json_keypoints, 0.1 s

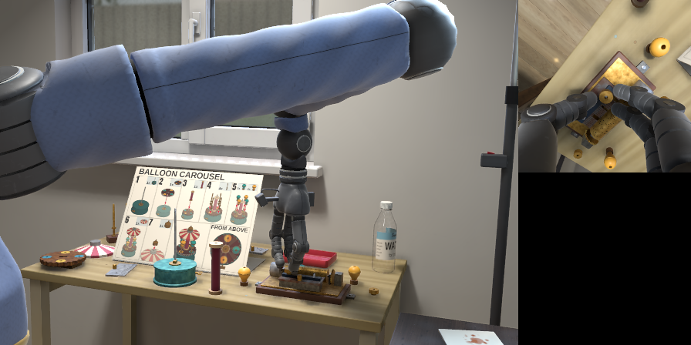R 758 -320 75, 1 1 -100, 71 70 1, 21, tips 0 -22 176, 15 21 178, -15 21 179. Camera -418 -803 446, 89 43 -14, 43 -90 2
{"arm": {"points": [757.1, -321.0, 195.5, 743.1, -334.1, 75.2, 772.5, -305.2, 75.7], "thumb": [0.0, -22.5, 176.0], "index": [15.2, 21.4, 178.2], "middle": [-15.2, 21.1, 178.6]}}

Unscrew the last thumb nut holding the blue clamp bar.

{"arm": {"points": [755.7, -320.0, 195.4, 737.8, -326.7, 75.2, 775.6, -311.2, 75.7], "thumb": [0.0, -22.6, 176.1], "index": [15.2, 21.2, 178.2], "middle": [-15.2, 20.9, 178.6]}}
